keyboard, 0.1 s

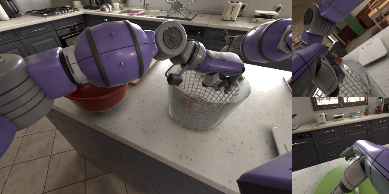R 414 300 670, -21 74 64, 87 -15 47, 96, tips 15 -12 123, 21 106 124, 4 106 125, -13 107 122. L 225 222 269, 47 88 10, -88 45 13, 0, tips 21 -44 80, 17 -48 125, 6 -44 74, -10 -40 66. Camera 391, 0 68 73, 100 0 0

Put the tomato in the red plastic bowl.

L> a6 r10 w6 q3 j2 index 0 1 0
